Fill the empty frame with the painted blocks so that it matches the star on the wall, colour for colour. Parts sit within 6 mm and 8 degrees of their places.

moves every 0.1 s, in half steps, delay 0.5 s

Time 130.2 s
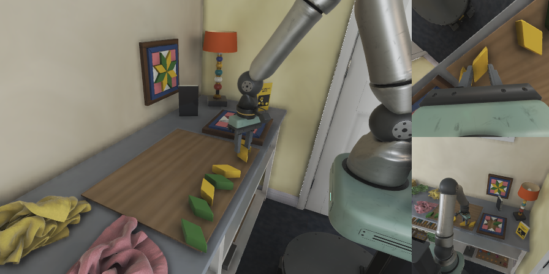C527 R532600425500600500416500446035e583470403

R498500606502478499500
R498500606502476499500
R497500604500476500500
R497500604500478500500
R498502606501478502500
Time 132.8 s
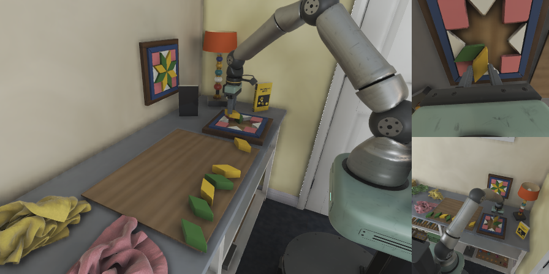C527 R530596501500600500460500408035e579490442

R498510501
R499510503
R499512503
R499512503
R498510501
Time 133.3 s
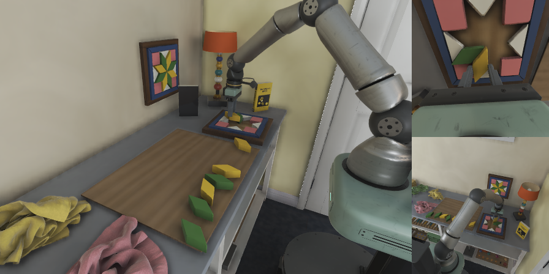C527 R530599501500600500460500408035e578490443

R500506500
hold
hold
R500500500
hold
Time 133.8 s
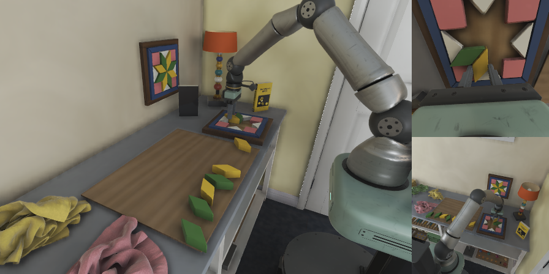C527 R530602501500600500460500408035e577492444

hold
hold
R500500500500500500510
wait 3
R499496498
R499482496
R496468481
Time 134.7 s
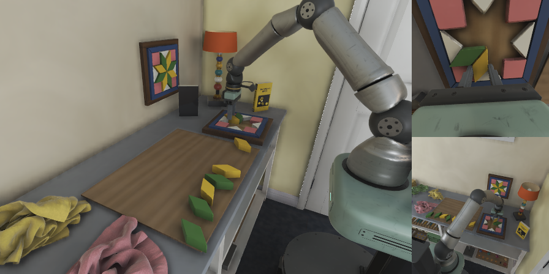C527 R530603501500600500460500408038e577492444

R488462447
R479462417
R476474402
R475486396
R472494393
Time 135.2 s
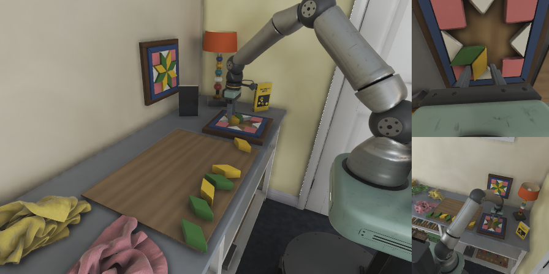C527 R530600500500600500460500408045e578491443

R474498392
R475500393
R475500393
R474500392
R474500392
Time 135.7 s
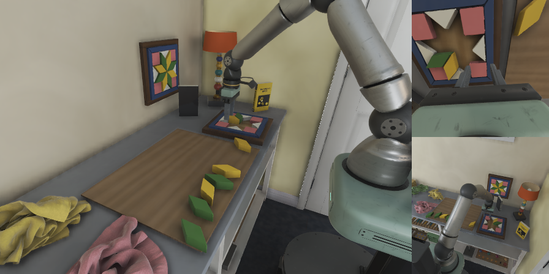C527 R524593476500600500460500408045e579481429

R473500394
R473500394
R474500392
R474500392500502500500
R474500392
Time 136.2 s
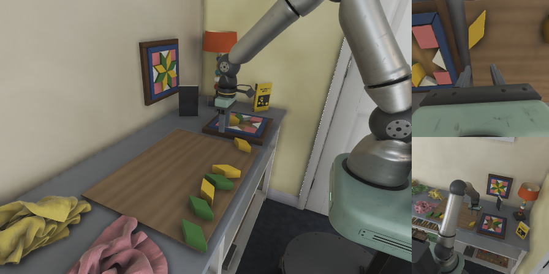C527 R516593446500600500460500408045e578476415

R472500393
R473500394
R475500393
R474500392
R474502392
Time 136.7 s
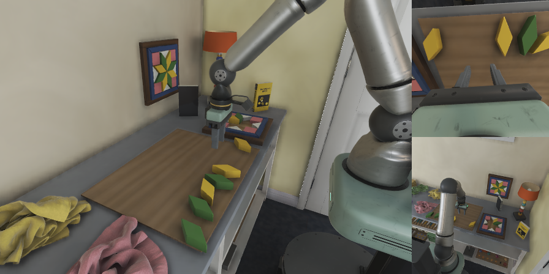C527 R509593416500600500459500409045e576474403

R474502392
R475502396
R475504403
R479508420
R489516452
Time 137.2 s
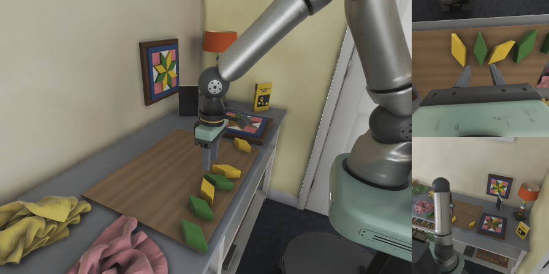C527 R502593386500600500459500409045e571475391

R496518481
R497512495
R499506498
hold
hold
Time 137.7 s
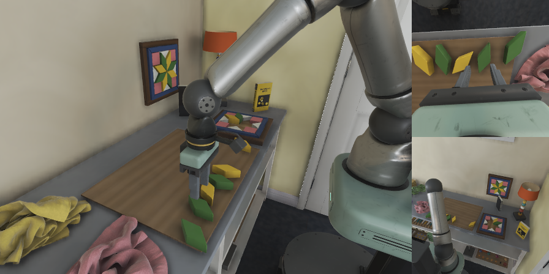C527 R496594361500600500459500409045e565480380

R501508502
R501516502
R500526500
R502530499
R500524500
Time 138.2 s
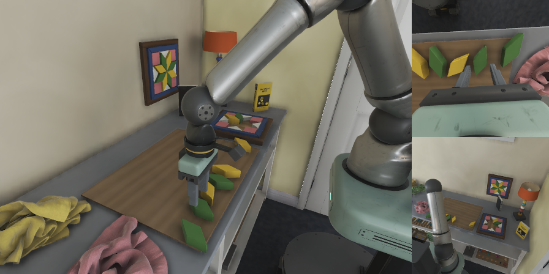C527 R495597359500600500459500409045e563481378

R500514500
R500506500
hold
hold
R500500500499500498485
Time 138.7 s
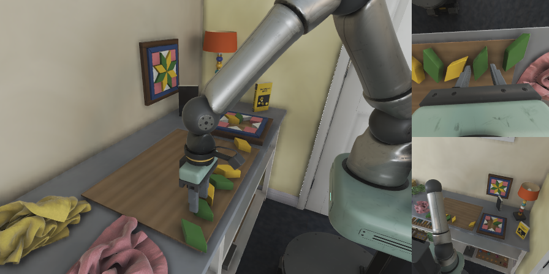C527 R496603359500600500459500409045e561483378

hold
hold
hold
R500498500500500500494
R499486503
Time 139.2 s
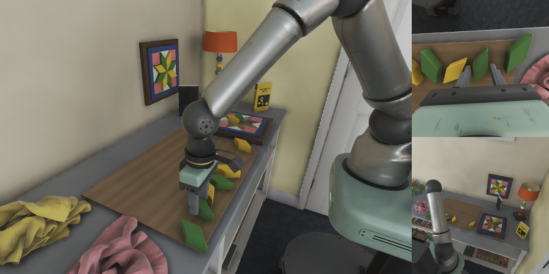C527 R496604359500600500459500409042e560484378

R501470509
R508454533500494500500
R515446560500488500500
R519456584500486500500
R523476596500484500500
R524490602500482500500
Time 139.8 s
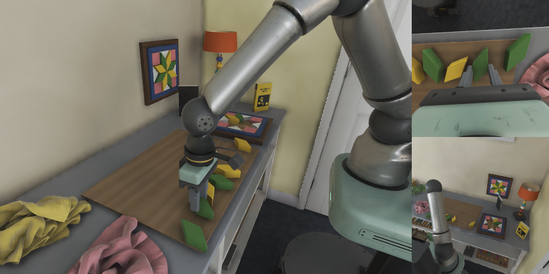C527 R496602360500600500459500409035e560484378

R524494602500482500500
R523498603502484499500
R523500603502484499500
R524502602500482500500
R524500602500482500500
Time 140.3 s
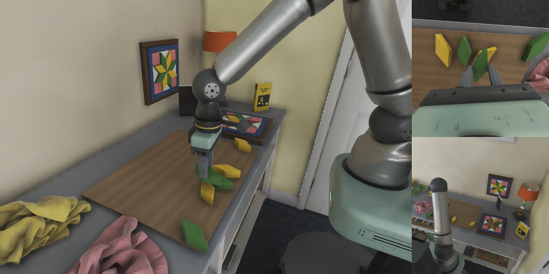C527 R500591380500600499471499404035e570476388

R522498602500482500500
R522500602500482500500
R523500603500484500500
R524500602502484499500
R524500602503482501500
